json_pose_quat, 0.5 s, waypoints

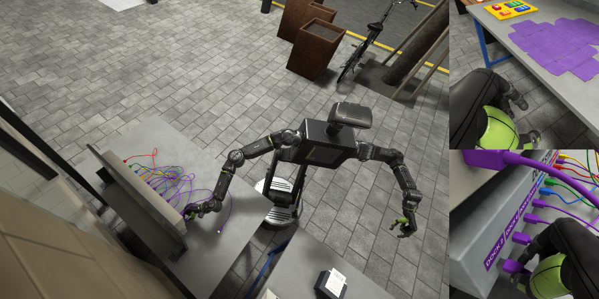R 518 -708 58, 52 -29 -80, -44 -90 3, 3, tips 16 35 124, 16 60 125, 7 45 63, -10 43 55, -22 42 51. L 397 458 180, 40 -44 -80, -74 -67 0, 18, tips 15 -24 124, 15 -70 125, 7 -43 74, -10 -41 66, -21 -39 59. Base. Camera 841 -518 1310, -57 -3 -82, -17 98 8
{"right": {"position": [0.518, -0.708, 0.058], "rotation": [0.086, 0.926, -0.210, 0.301], "gripper": 0.003, "thumb": [0.016, 0.035, 0.124], "index": [0.016, 0.060, 0.125], "middle": [0.007, 0.045, 0.063], "ring": [-0.010, 0.043, 0.055], "little": [-0.022, 0.042, 0.051]}, "left": {"position": [0.397, 0.458, 0.180], "rotation": [0.125, 0.869, -0.385, 0.286], "gripper": 0.018, "thumb": [0.015, -0.024, 0.124], "index": [0.015, -0.070, 0.125], "middle": [0.007, -0.043, 0.074], "ring": [-0.010, -0.041, 0.066], "little": [-0.021, -0.039, 0.059]}, "base": [0.000, 0.000, 0.000]}

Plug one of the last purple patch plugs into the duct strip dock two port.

{"right": {"position": [0.525, -0.710, 0.058], "rotation": [0.082, 0.925, -0.212, 0.304], "gripper": 0.000, "thumb": [0.019, 0.064, 0.111], "index": [0.021, 0.031, 0.111], "ring": [-0.011, 0.042, 0.056]}, "left": {"position": [0.397, 0.459, 0.180], "little": [-0.022, -0.039, 0.059]}}
